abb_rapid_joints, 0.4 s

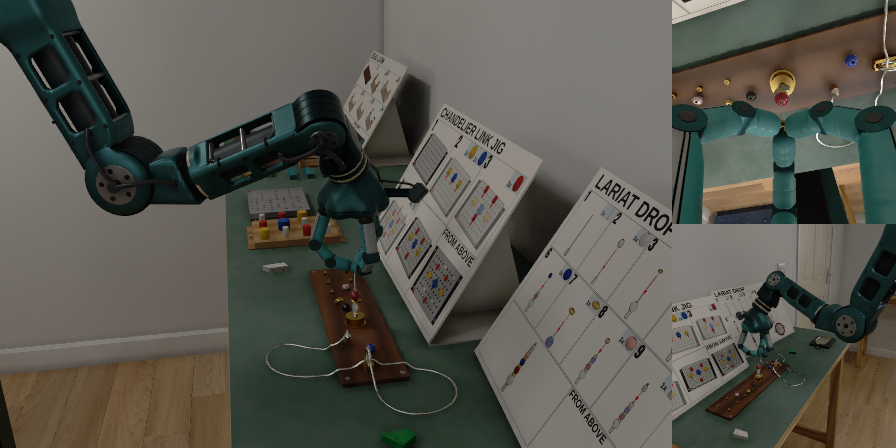R joints 14 16 96 33 -89 128, 504 -42 97, 0 0 -100, -71 -71 0, 6, tips 0 -12 136, 9 5 136, -9 5 137. Torso joints 792. Camera 344 -913 505, 14 92 -35, 99 -16 -2
MoveAbsJ [13.8,16.3,96.4,33.5,-89.2,127.7], vmax, fine, tool0;
g_MoveTo 5.6;
Set_thumb [0.0,-12.3,136.3];
Set_index [8.7,5.0,136.1];
Set_middle [-9.5,5.5,136.7];
Set_torso [792.0];

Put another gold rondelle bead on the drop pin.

MoveAbsJ [13.8,15.6,93.7,33.5,-86.4,125.8], vmax, fine, tool0;
g_MoveTo 0.0;
Set_thumb [0.0,-9.0,134.9];
Set_index [5.8,4.1,135.1];
Set_middle [-5.5,5.5,135.2];
